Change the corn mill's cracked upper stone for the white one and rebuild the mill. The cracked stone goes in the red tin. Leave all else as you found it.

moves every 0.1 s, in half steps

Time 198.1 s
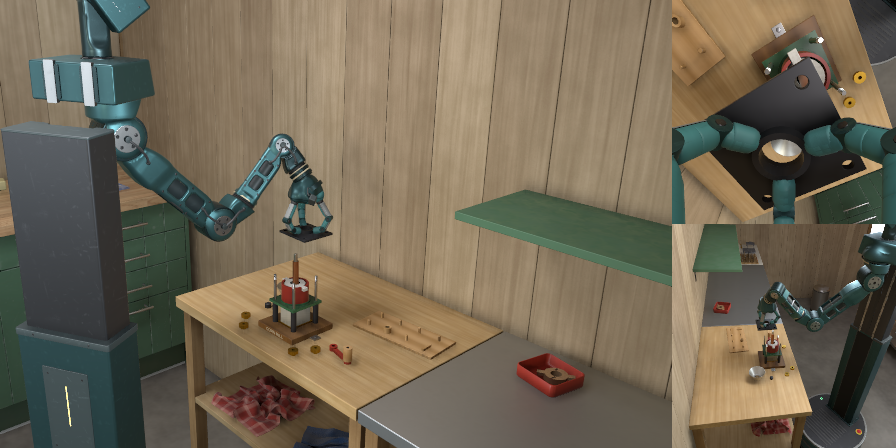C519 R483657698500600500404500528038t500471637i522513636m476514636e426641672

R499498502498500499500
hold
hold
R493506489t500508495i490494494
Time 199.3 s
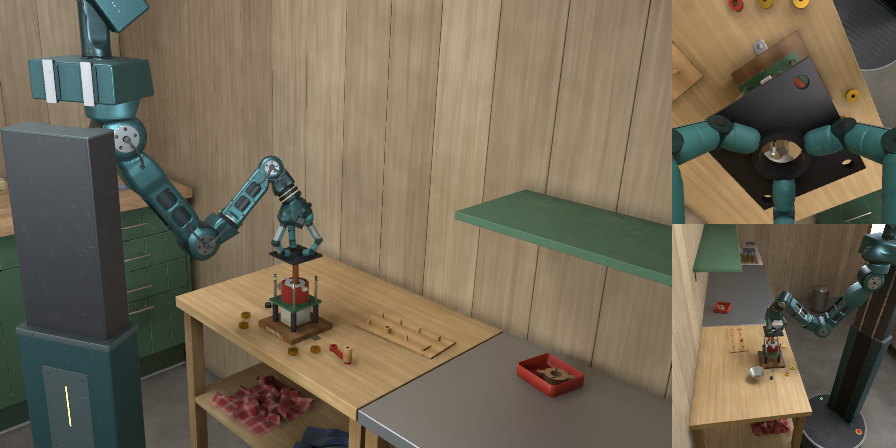C519 R477670689500600500405500530038t500471636i522513636m476514636e416652663

R499550502
R498528499
hold
hold
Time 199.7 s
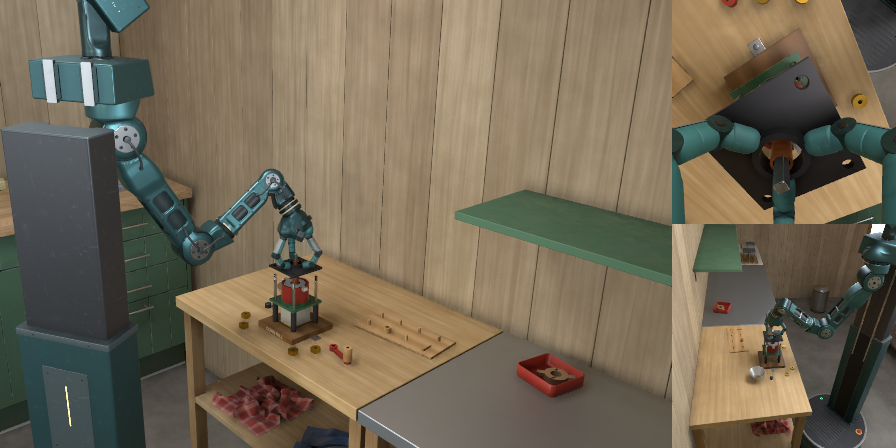C519 R477679689500600500405500530038t500471636i522513636m476514636e413654661

hold
R500506500501500498500
R499516502
R497518500
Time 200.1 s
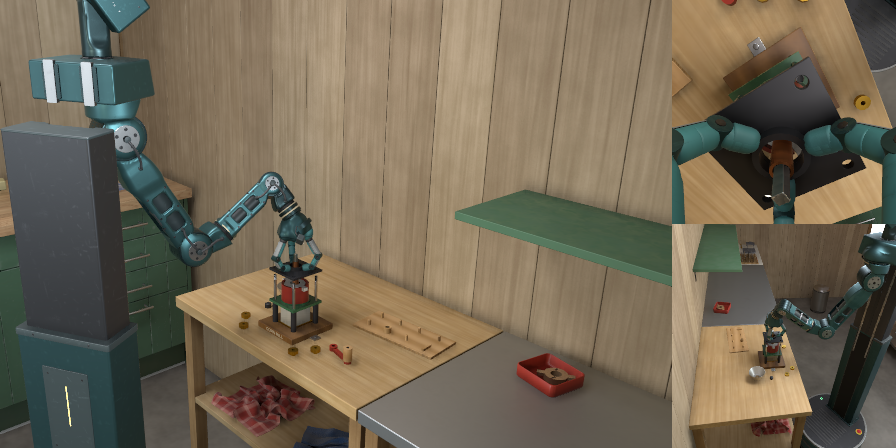C519 R476681689500600500405500530038t500471636i522513636m476514636e412654660

R499512502
R500508500503500500500
R500506500
R498506499
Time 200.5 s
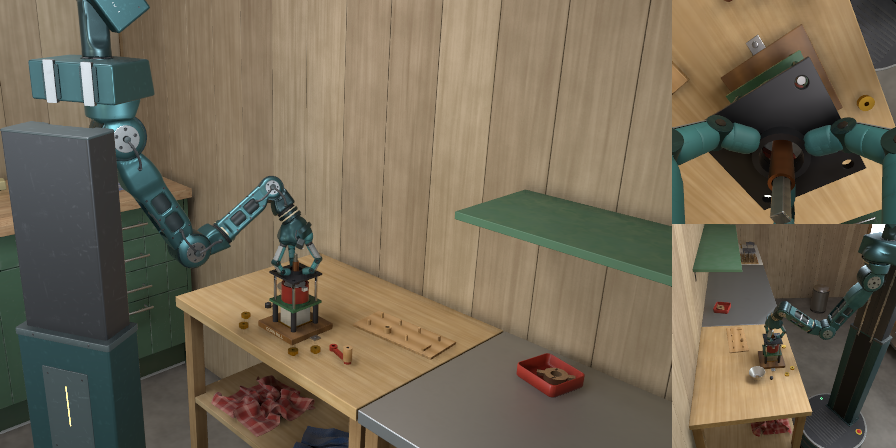C519 R477684689501600501405500530038t500471636i522513636m476514636e411655659

R498506499
R498512499
R500516500
R500520500
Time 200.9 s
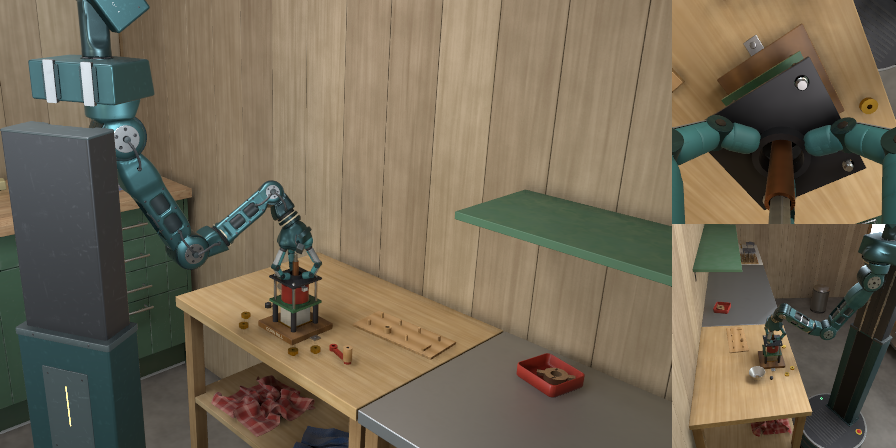C519 R477687689501600501405500530038t500471636i522513636m476514636e410656658

R500518500
R498512499
hold
hold
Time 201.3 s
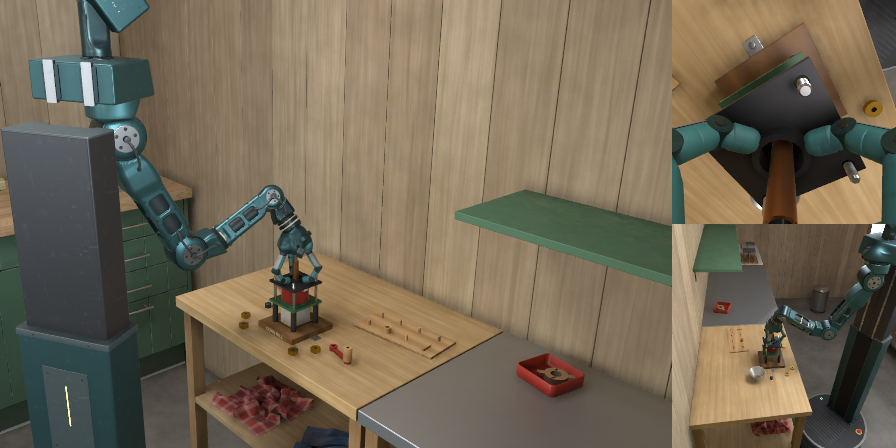C519 R477690689501600501405500530038t500471636i522513636m476514636e409656658

R498498499t500506497i492495496m509494495
Rt500502499i497498499m503498499
Rt500499500i501500500m499500500
Rt500499500
Rt500498500i501501500m499501500
Ri501501499m499501499
R500498500t500498499
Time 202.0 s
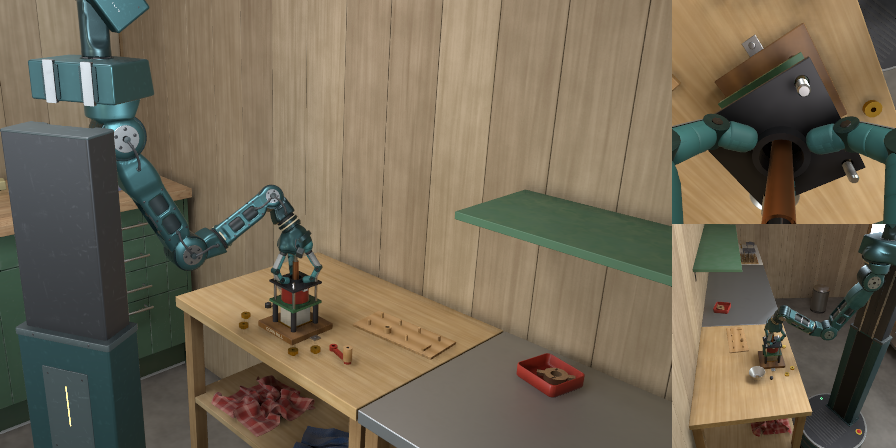C519 R476690689501600501405500530043t500468637i524514636m474515637e409656658

R500488500
R504476498500502500500t500501500i502501500
R521472489500508500500i502501501
R537476476499514502500
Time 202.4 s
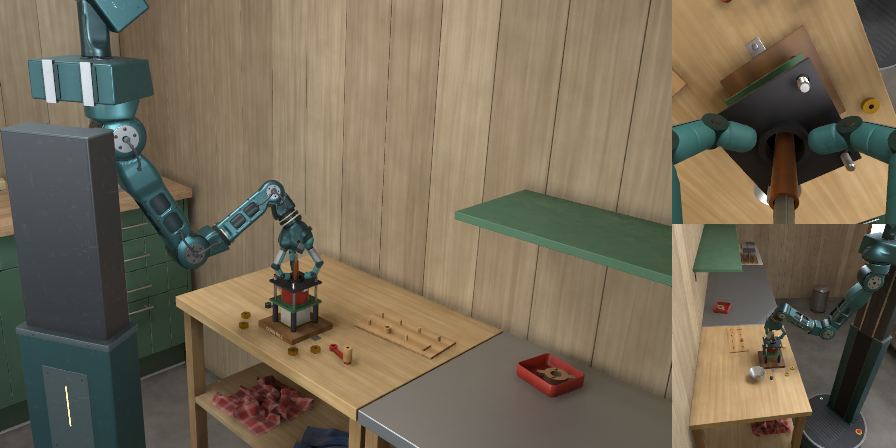C519 R477686689501600501405500531045t500468636i526515636m474515636e412655659

R546482457499522502500
R547490443500528500500
R534502430500532500500
R518514425498534499500m499500501
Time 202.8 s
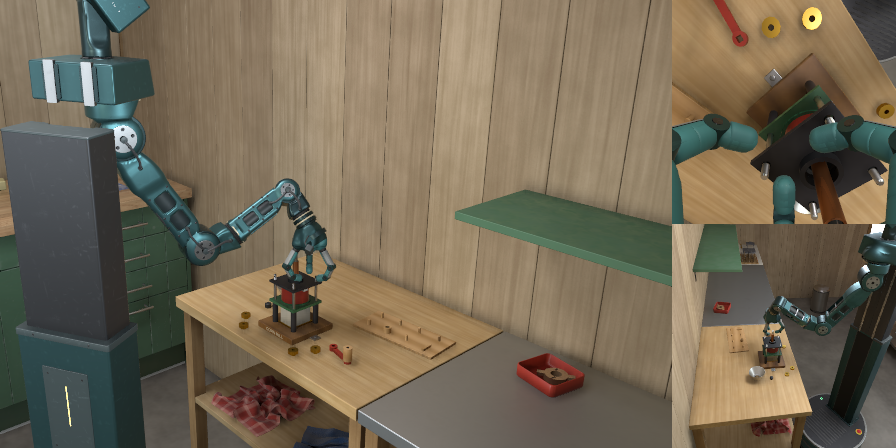C519 R487684677500600501413500550045t500469636i526515636m474515636e418652657

R498528428498536499500
R486536433498536499500
R476544440500536500500
R471552444500536500500
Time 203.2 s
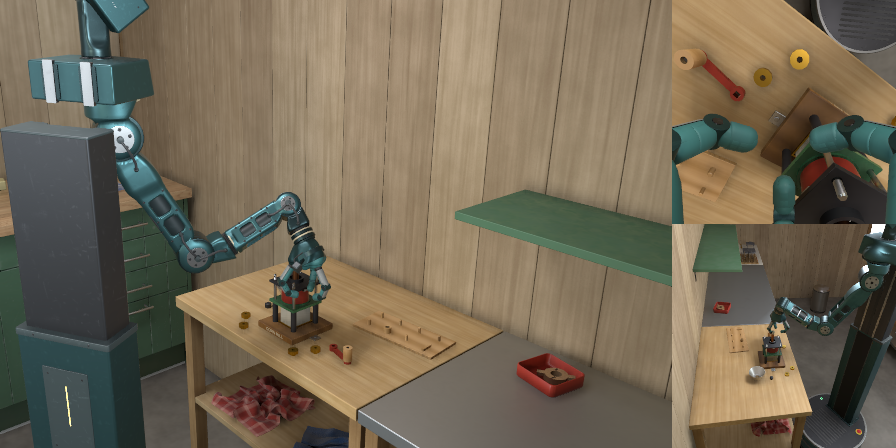C519 R485691662501600501429500571045t500469636i526515636m473516637e415655651

R468564447499536502500
R467572454499534502500
R473574466500530500500
R480570477498524499500
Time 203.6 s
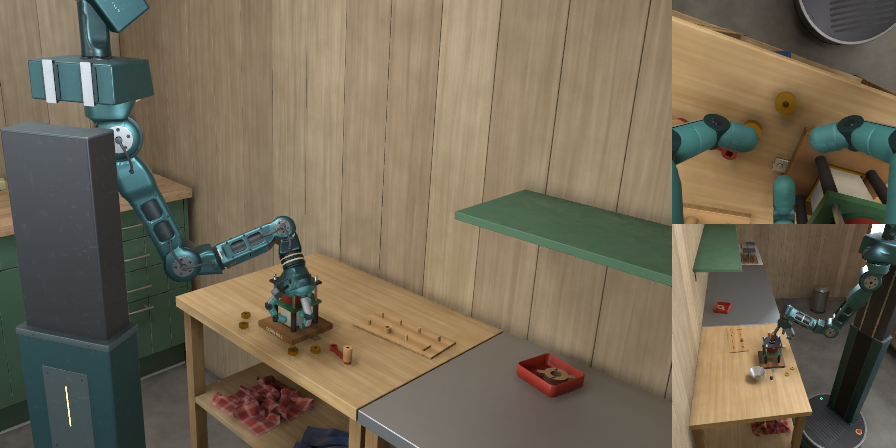C519 R479705653500600501449500586045t500469636i527515636m473516637e408659646

R490556487498516499500
R495542496500510500500
R498522499
hold
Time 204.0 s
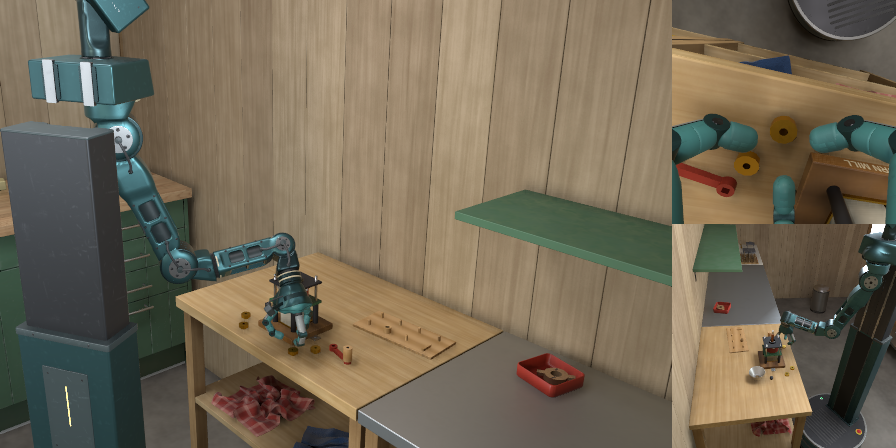C519 R477715651501600500457500590045t500469636i527515636m473516637e407660645

R500500500
hold
R499502502t500501500i498499500m503498500
R500518503499500502500t500504500i496498500m505497500
R499536504
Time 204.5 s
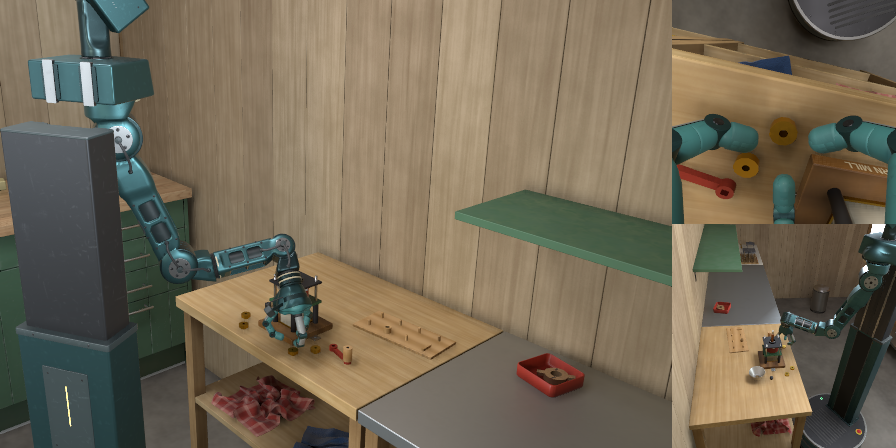C519 R477715651501600500456500590044t500469636i526515636m474515637e407659646

R502542504t500505500i496498500m505497500
R500538503t500504500i496498500m505497500
R500528500t500504500i496498500m505497500
R500518500t500503500i496498500m505497500
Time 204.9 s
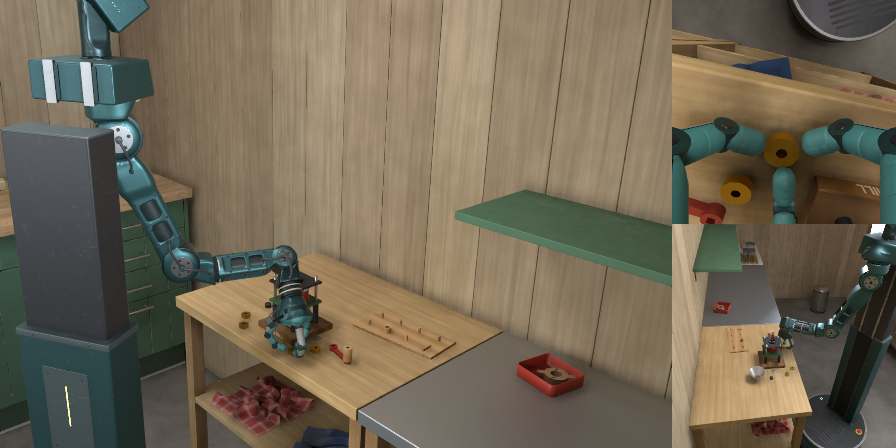C519 R477724652500600500456500590030t500476636i521512636m481511637e408659646

R500508500t500503500i496498500m505497500
Rt500503500i496498500m505497500
Rt500499500i496498500m500500499
Rt500500499i499500500m502499499
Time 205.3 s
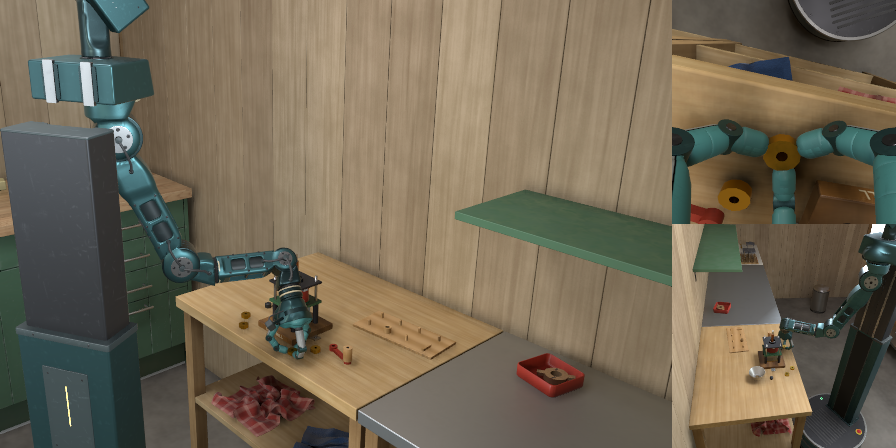C519 R477725652500600500456500590023t500477637i517510637m485509637e408659646

Rt500503498i496498497m505497496
R500498500t500507496i493496494m509494494
R502486501500498500500t500506497i493496495m508495495
R504470501500494500500m507496496
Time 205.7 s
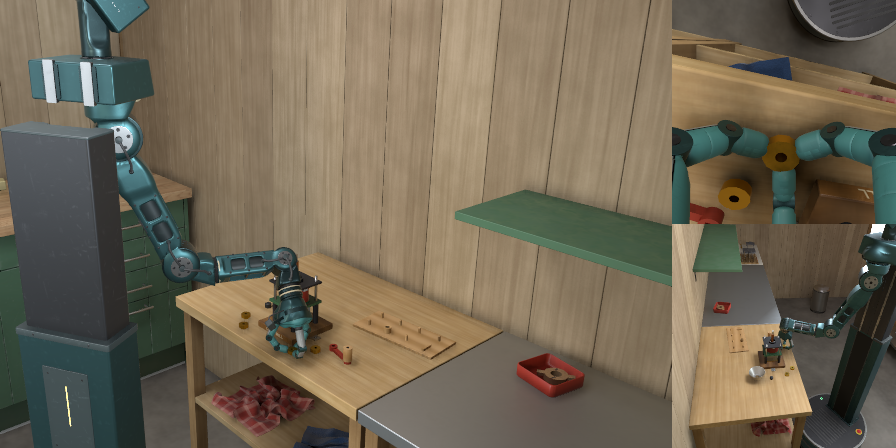C519 R478724652500600500456500590021t500478636i516509635m486508636e408659646

R513452503500486500500i495497497
R521438506500478500500
R525432507500470500500
R522432507500466500500t500506497i494496496m507495495
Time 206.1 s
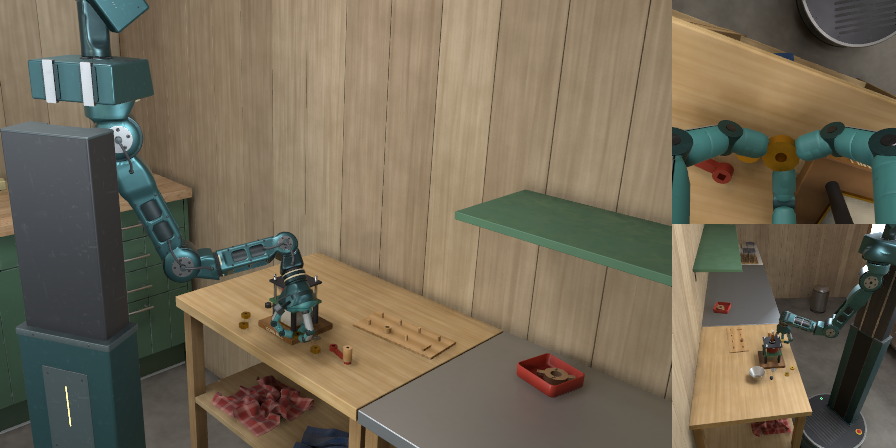C519 R481712653500600500443500582021t500478636i516509635m486508636e409659646

R518434506500464500500t500507496i493495495m508494494
R512438507500464500500i492495495m509494494
R507442508500464500500i492495495m509494494
R503444510500464500500t500507496m509494494
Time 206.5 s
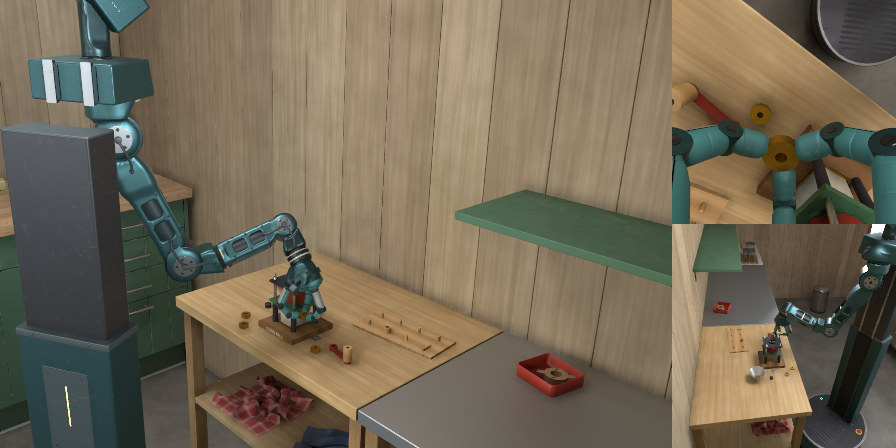C519 R484699654500600500424500564021t500478636i516509635m486508636e410658646

R499444512500464500500m509494494
R492446517500464500500
R484450523500464500500
R476456530500464500500
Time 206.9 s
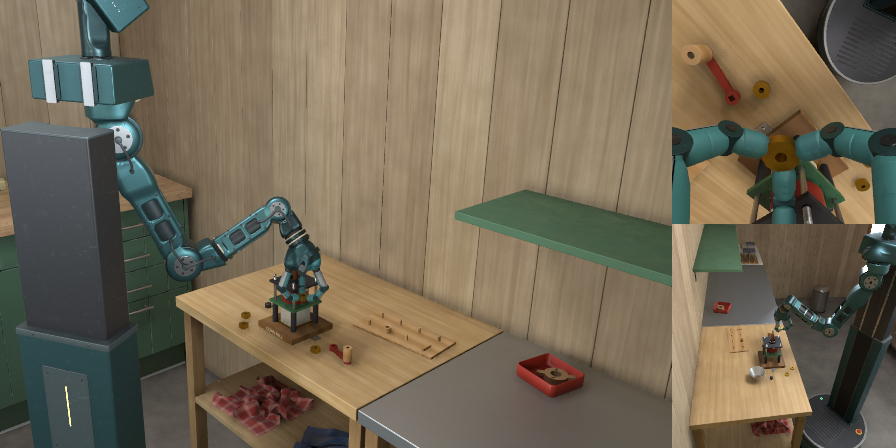C519 R483687658501600500409501542021t500478636i516509635m486508636e410658646

R472462539500464500500
R470468548502464501500
R475476557500468503500
R485482557500472500500i493495496m509494494
